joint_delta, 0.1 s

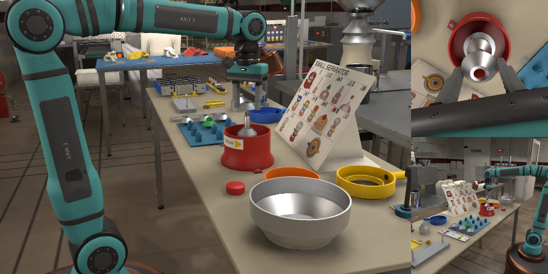R joints 9 -12 110 0 82 -33, 528 -76 170, 0 0 -100, -40 92 0, 57. Camera -234 -986 445, 53 79 -30, 83 -56 -3

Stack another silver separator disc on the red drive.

R500501506500493500495
